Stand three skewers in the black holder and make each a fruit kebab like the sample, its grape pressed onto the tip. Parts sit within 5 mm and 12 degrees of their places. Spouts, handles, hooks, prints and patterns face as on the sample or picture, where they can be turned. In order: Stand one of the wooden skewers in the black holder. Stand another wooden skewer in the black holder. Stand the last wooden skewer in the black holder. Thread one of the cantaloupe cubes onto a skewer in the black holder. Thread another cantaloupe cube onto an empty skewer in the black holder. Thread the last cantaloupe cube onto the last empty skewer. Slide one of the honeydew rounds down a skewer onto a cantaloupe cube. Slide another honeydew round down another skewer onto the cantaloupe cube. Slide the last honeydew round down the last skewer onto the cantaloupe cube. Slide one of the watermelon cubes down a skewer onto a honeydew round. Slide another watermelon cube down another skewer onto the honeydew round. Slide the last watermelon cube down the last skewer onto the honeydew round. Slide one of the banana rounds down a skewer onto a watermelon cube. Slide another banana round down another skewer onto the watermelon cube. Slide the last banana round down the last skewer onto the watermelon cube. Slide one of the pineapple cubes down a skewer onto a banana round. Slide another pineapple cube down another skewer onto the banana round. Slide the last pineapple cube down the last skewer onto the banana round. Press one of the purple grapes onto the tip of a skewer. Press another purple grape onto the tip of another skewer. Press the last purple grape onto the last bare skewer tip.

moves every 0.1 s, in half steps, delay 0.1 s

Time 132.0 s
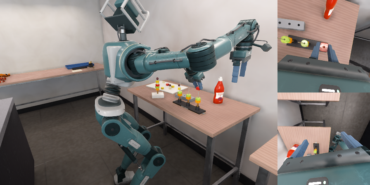C520 R611556428500600500430500429110e551522388 L593589498543587525553499415026e544539555

L500550500
L500558500
L500554500
L500538500
L500520500
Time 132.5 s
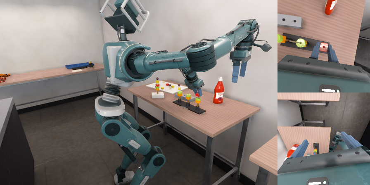C520 R611556428500600500430500429110e551522388 L593601498543587525553499415026e543545554

L500508500
hold
hold
L500504500501500503512
L500502500
